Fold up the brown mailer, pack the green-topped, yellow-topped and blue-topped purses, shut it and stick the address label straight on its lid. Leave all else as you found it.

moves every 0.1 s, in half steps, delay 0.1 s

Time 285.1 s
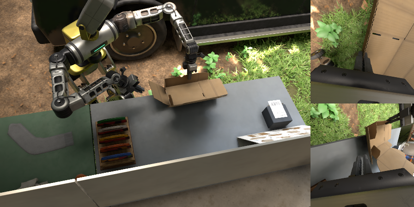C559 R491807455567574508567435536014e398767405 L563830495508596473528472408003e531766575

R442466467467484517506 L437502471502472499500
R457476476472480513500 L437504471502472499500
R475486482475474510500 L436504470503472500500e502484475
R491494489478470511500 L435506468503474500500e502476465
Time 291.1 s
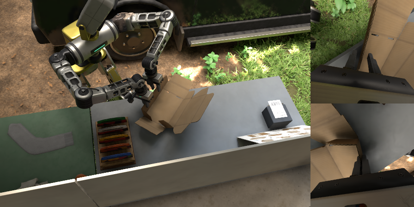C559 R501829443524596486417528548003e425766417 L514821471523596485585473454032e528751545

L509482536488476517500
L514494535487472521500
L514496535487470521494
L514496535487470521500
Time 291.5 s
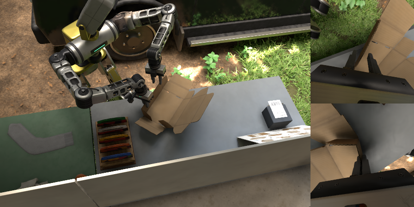C559 R501829443524596486417528548003e425766417 L516818479512597479595482474027e530755559

L514494535487472521500e499516571
L515494534485472520500
L515494534485470520493
L515494534484470521500
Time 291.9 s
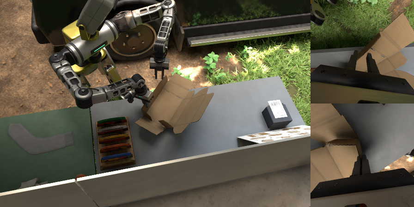C559 R501829443524596486417528548003e425766417 L519816486504596471600494494019e530758571

L514494535485472523500
L514494535487472521500
L515496534487472521493
L514500530487472521500
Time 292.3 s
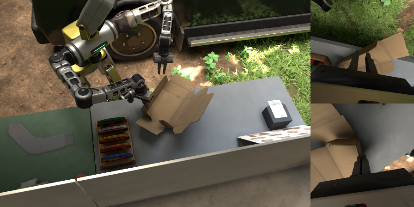C559 R501829443524596486417528548003e425766417 L522815494496592461598511516012e527764586

L512508524489470522500
L507516518493472524500
L504524515496472527497
L506526513496472527500
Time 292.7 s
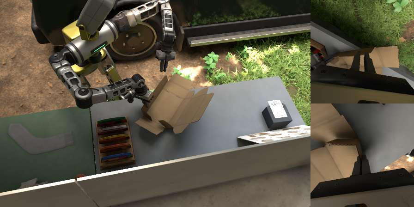C559 R501829443524596486417528548003e425766417 L524818499489587452587532537009e522771597

L506526513495472525500
L505524512493472526500
L505524512494472528500
L506524513496472527500
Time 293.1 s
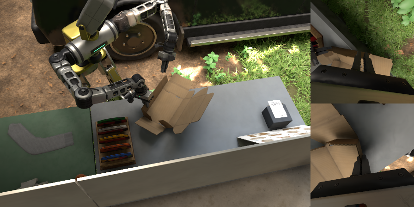C559 R501829443524596486417528548003e425766417 L525823501484583446572548551009e519774601

L506526513495472525491
L506526513495472525500
L504522507495474525500
L497518497497478521500
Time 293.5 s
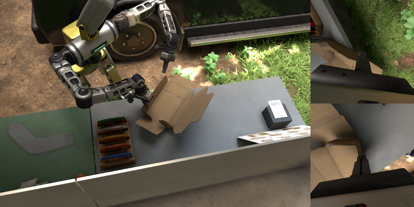C559 R501829443524596486417528548003e425766417 L526828504480577439549562562000e516777605

L493512479497486515500
L493504457499494508500
L504494445502502506500
L528486449505508506500e540472439
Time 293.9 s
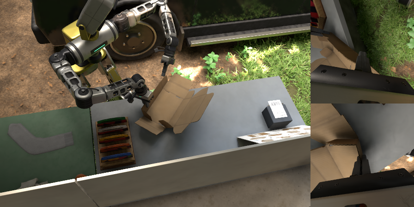C559 R501829443524596486417528548003e425766417 L525830498478574436537567565000e518776603

L543482452505510509500
L545480448506510511500
L530484439506510511500
L512486433505510509500
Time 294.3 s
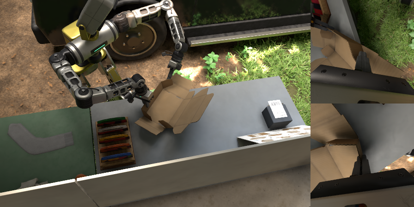C559 R501829443524596486417528549003e425766417 L534826487467575442537567565000e527771588

L492492434505510509500
L470498439505510509500
L451506447505510509500e510492440
L439510457505510509500
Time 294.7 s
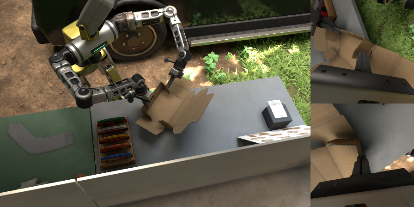C559 R501829443524596486417528549003e425766417 L528825472456574449537567564000e533769568

L456510466
L516508472497494497500
L566504482493488488500
L579502508491486486500
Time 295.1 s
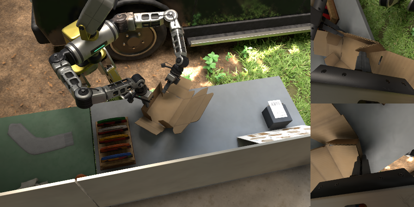C559 R501829443524596486417528548003e425766417 L530827466459574447537567564000e533770562

L571500533493486488500
L563502554493488488500e491500559
L558500564493488488500e488496564
L559500563494488489500
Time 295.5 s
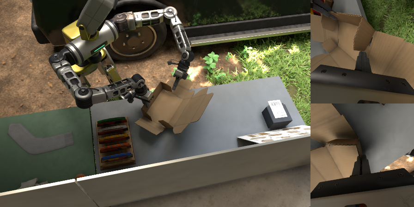C559 R501829443524596486417528548003e425766417 L544827476471574439537567564000e532770574

L566502549494490489500
L578504529494490489500
L585508513495488491500
L585512500497490490500
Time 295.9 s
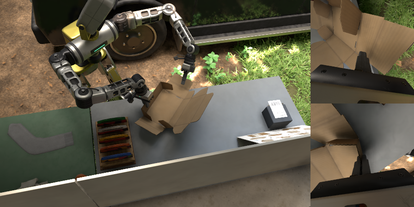C559 R501829443524596486417528548003e425766417 L560828483482573434537567564000e531773578

L582518487497492490500
L574528470496494493500
L557536456496494495500e513522430
L532530448
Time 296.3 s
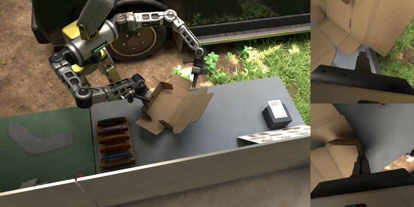C559 R501829443524596486417528548003e425766417 L575832479488572432538567564000e533776570

L507514448
L479496458500498497500
L458478475
L451464497497496497500
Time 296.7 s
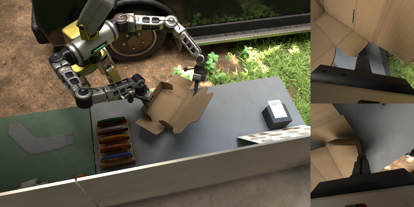C559 R501829443524596486417528549003e425766417 L574834469490572431538567565000e534778560

L441458504
L439458501497498497500
L443462487497496497500
L447474471499496498500
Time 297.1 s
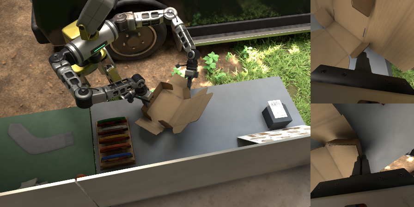C559 R501829443524596486417528548003e425766417 L561824469494571430537567564000e532770571

L453486453499498498500
L465500441499498498500
L478512435499498498500
L491522432499498498500
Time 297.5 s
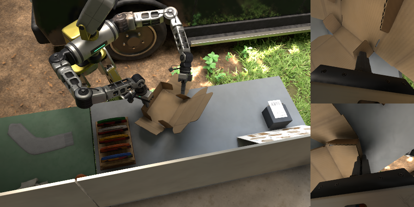C559 R501829443524596486417528548003e425766417 L553823459497571429537567565000e533768566

L496522441499498498500
L499514470
L499506493499500498500
hold
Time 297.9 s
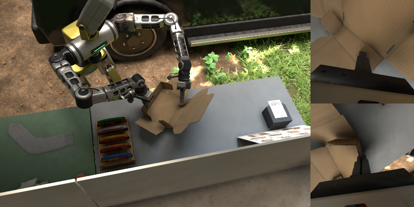C559 R501829443524596486417528548003e425766417 L552827449498570429537567565000e533769555

hold
hold
hold
L503502500
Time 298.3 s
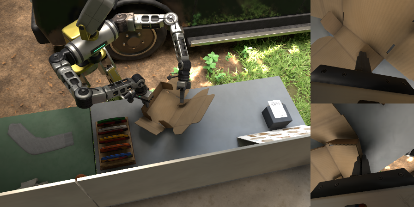C559 R501829443524596486417528548003e425766417 L552827449498570428537567564000e533769555

hold
hold
hold
L472498523506510511500
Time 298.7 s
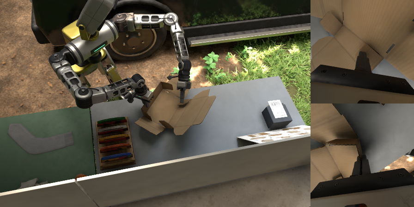C559 R501829443524596486417528548003e425766417 L553827450498570428537567564000e533769555

L443496547511520520500
L438490556512522521500
L449482557512520518500e496490539
L478464562510514512500
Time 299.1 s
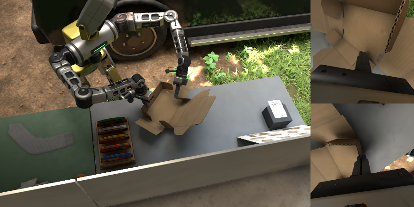C559 R501829443524596486417528548003e425766417 L542825459481574435537567565000e533770562

L505450566507508505500
L523458572
L532476574500500500500
L535506577494498502500
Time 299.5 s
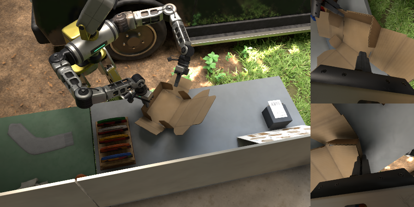C559 R501829443524596486417528548003e425766417 L544817474476575439538565565000e532767573

L535530580490496503500
L534544583490496503500
L533544581488496502500
L536546582488496502500
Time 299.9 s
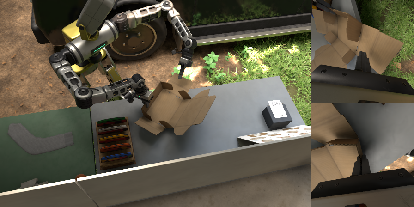C559 R501829443524596486417528548003e425766417 L552824494476569432535571561000e526775590

L535546580488496502500
L529548570491496502500
L522552552493498501500
L511554522496498501500
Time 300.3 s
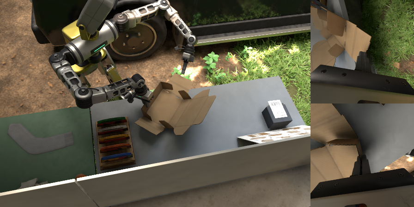C559 R501829443524596486417528548003e425766417 L558833508477564427533576557000e522778597

L501552494e512504483
L492546471e517504473
L487532459e519506469
L487496469501502502500e509498485
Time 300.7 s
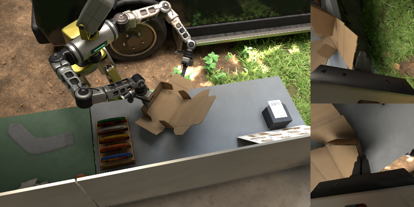C559 R501829443524596486417528548003e425766417 L557844504477563426532577556000e525780593

L492456481501504502500
L494438487501504502500
L490436485503504503500
L488438482503504503500
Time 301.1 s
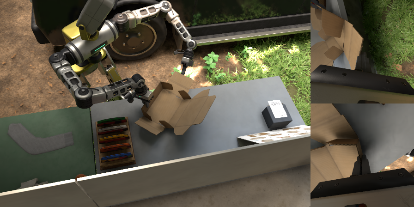C559 R501829443524596486417528548003e425766417 L555833501474564427532576556000e525777593

L485440476503504503500
L482446468501506504500
L480452460501506504500
L476462452501506504500
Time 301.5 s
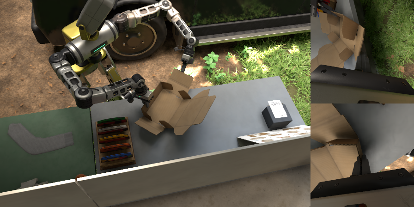C559 R501829443524596486417528548003e425766417 L553823496471564429532577556000e525775592

L473472445501504504500e515482465
L472484440503504503500
R503502500501498502500 L476488442503506503500
R506502501506498511500 L482484453507506502500
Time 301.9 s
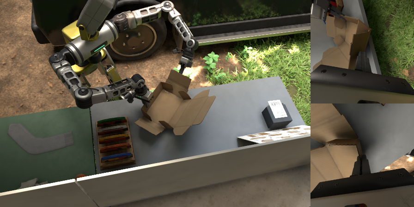C559 R501829443524596486417528549003e425766417 L547817484466565431533576556000e528772584

R508502501511498520500 L488476463511506501522
R510502500515498524500 L488476466513504497500
R507502499513498523500 L485488466512502495540
R506502501509498514500 L483510467507500496528
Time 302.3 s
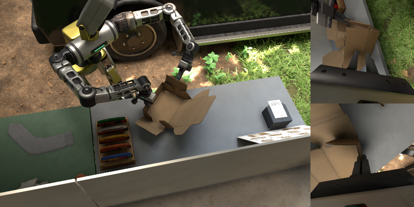C559 R503829443508600495414510550003e430768421 L543813475465571439536570561048e531767573

L483528467502500499524
L484546471496500501500e504512483
R500502503501498502500 L485548476491500505500e504516486
L493536488e502516496
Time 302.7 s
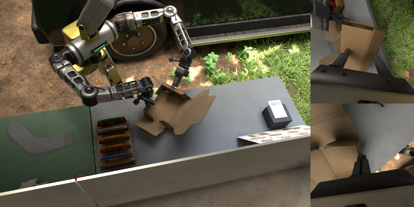C559 R503829443507600496414508550003e431768422 L540819469464570438535572560073e532768569

hold
hold
L503506503500500500496
hold
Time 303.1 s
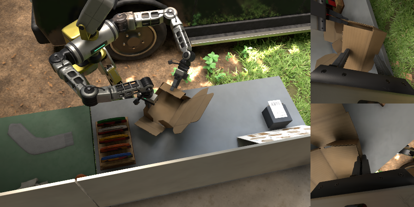C559 R503829443507600496414508550003e431768422 L539821468463568436534573559070e533771568

hold
hold
R498496501501498502540
R498466501501498502540
R501432494501500502538
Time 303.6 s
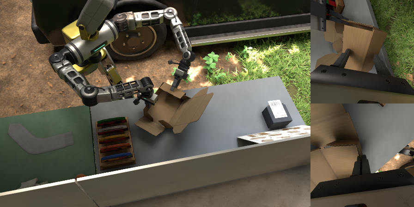C559 R503828443506600497414507550025e431767422 L539821468463568436534574558069e533771569

R510432474
R522452451500500500520
R532470432
R537480423501500502540
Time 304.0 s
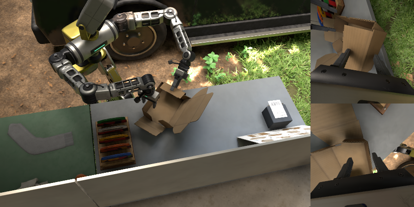C559 R506815436506600497414507550063e433763424 L539821468463568436534574558069e533771569

R537486425500500503540
R535486430498500501518
R525490448
hold
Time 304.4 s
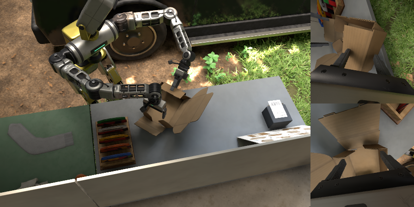C559 R513812420504600497414505550110e440765432 L539821468463568436534574558069e533771569

R503500495
R502500499500500500500
hold
hold
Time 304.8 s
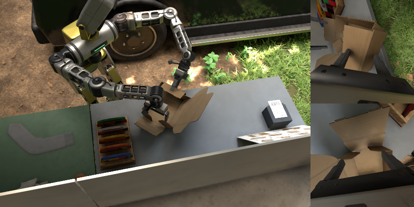C559 R514812419504600497414505550110e441765433 L539821468463568436534574558069e533771569

hold
hold
R506522501
R510542500499502498497
R510542500 L501506502
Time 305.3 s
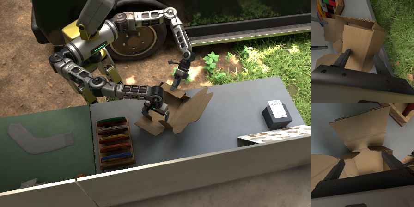C559 R515815419504600497414505550110e442767433 L539821468463568436534574558069e533771569

R504528499e500506500
R499516506
R495518509500500500485
R496520514
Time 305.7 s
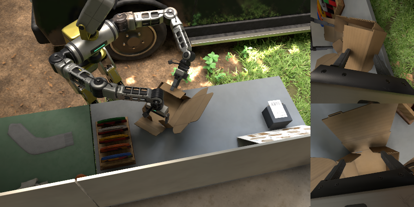C559 R515818419506600496414507551093e441767432 L539821468463568436534574558069e533771569

R496520514500500500487
R497522518
R496520514500500500487
R495522512503500503500
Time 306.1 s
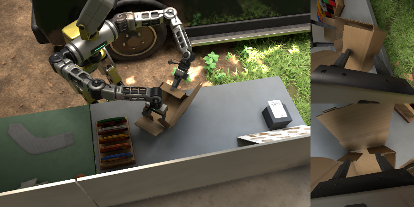C559 R515820422507600496414508551063e439767430 L539821468463568436534574559069e533771569

R494522508504500505477
R494524508505500509500
R495516504506500511500
R495516504508500509500
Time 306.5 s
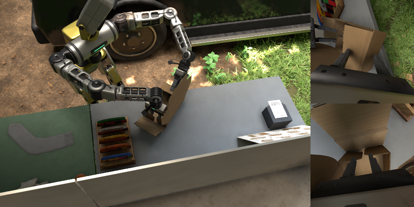C559 R514821423504600497414505551037e440768431 L539821468463568436534574559069e533771569

hold
R498516501
hold
L501506502504500499500
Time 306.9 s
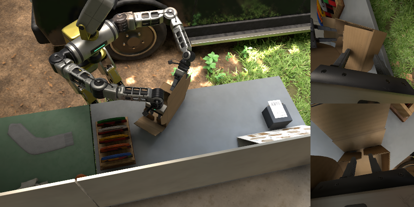C559 R513821423501600500414501551037e442769433 L539821468463568436534574559069e533771569

L502508496513502494500
L502510490523504487500
L505508488527502483500
L505510488527500483500
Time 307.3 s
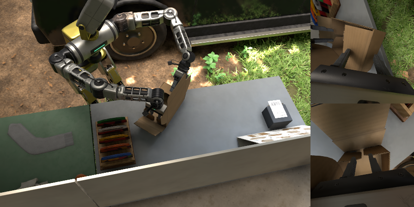C559 R513821423501600500414501551037e442769433 L539823467467577445540564566069e533767562

L507512489523496478500e494458464
L508512494521494472492e492456471
L507510496519492469500
L509512498516492469491
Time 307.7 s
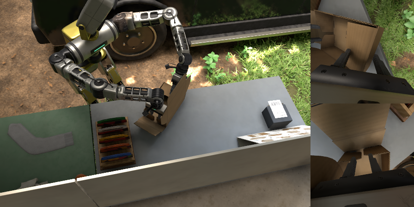C559 R513821423501600500414501551037e442769433 L541824465483589458547544576061e531758555

L509512498516492469500e492478478
L507512496517494468497e494488474
L509516495517496468500e496496467
L509518492516496466500e495496463
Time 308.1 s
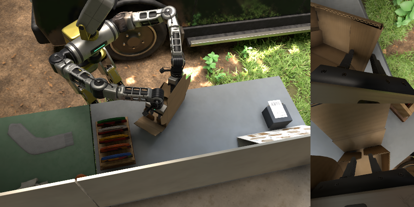C559 R513821423501600500414501551037e442769433 L542826465508595469551523583049e530755550

L511520494516496466500
L512520495515498467504e492496462
L517518502507500468500e499508480
L525518508501500466490e504514499
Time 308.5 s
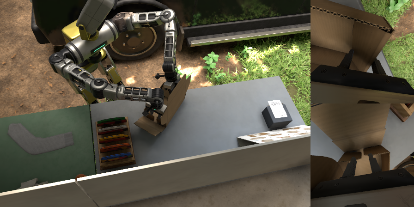C559 R513821423501600500414501551037e442769433 L544829464532592479552501585054e529754543

L530516511495500465500e509524508
L530512511493500467481e510528512
L521504506492500481500
L512500505493500495481
